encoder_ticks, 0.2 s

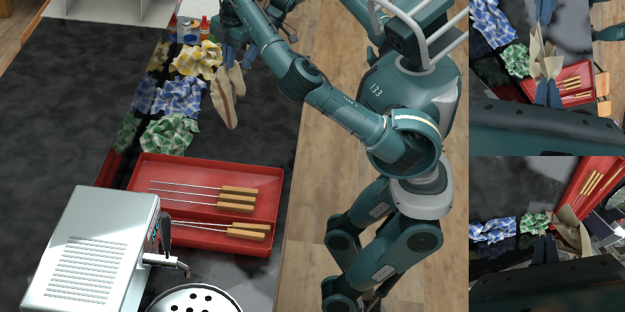R joints 109 52 -88 114 97 -60 42, 482 -98 221, 43 52 -74, -48 82 30, 2. L joints 121 -1 -92 49 110 -109 106, 515 6 295, 7 7 -100, -81 58 -1, 4. Torso joints 417. Base. Camera 287 1540 1359, 10 -74 -67, -99 -14 1
3289,2640,1052,3343,3155,1370,2522,2,3425,2040,996,2601,3299,809,3249,4,417,0,0,2048

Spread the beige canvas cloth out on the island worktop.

3284,2661,1066,3323,3221,1341,2507,3,3423,2067,1008,2653,3298,809,3219,4,417,0,0,2048
